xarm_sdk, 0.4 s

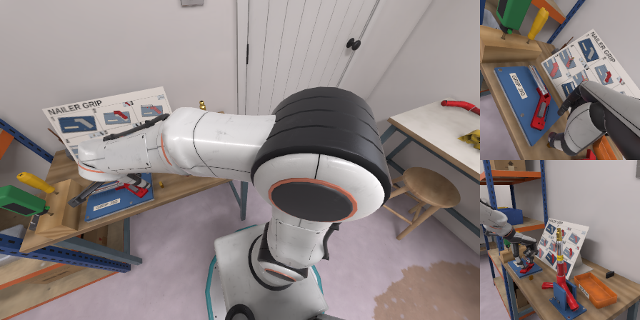R 439 395 79, 9 -15 -99, 86 50 0, 27, tips 21 32 177, 22 100 178, 9 61 105, -14 57 94, -30 55 85. Base. Camera 13 136 615, 59 -18 -78, -29 -96 0
arm.set_servo_cartesian([439.4, 395.0, 79.1, 179.9, 9.9, 120.1])
arm.set_gripper_position(170)
arm.move_thumb(21.1, 32.4, 176.8)
arm.move_index(21.5, 100.3, 178.0)
arm.move_middle(9.1, 61.5, 104.9)
arm.move_ring(-13.9, 57.2, 93.7)
arm.move_little(-30.4, 55.3, 84.8)
base.move(0.0, 0.0, 0.0)

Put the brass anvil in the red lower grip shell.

arm.set_servo_cartesian([438.8, 351.6, 72.9, 179.5, 9.9, 105.9])
arm.set_gripper_position(168)
arm.move_thumb(21.3, 32.4, 176.9)
arm.move_index(21.3, 99.9, 178.2)
arm.move_middle(9.0, 61.6, 105.1)
arm.move_ring(-14.1, 57.3, 94.2)
arm.move_little(-30.2, 55.4, 85.1)
base.move(0.1, -0.1, 0.0)
